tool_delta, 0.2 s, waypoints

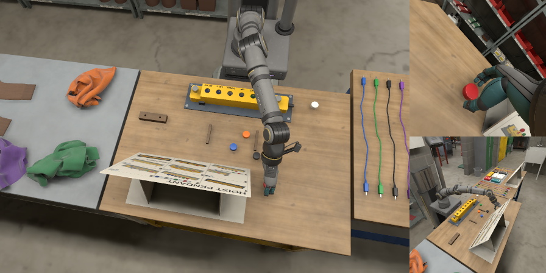R 155 1007 236, 1 100 0, -18 0 -98, 46, tips 13 9 105, 20 68 105, 5 68 105. Base. Camera 1035, -6 92 38, 100 7 0

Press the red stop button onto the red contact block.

R500500506500499500492t500504500i500495500m500495500 B500500500
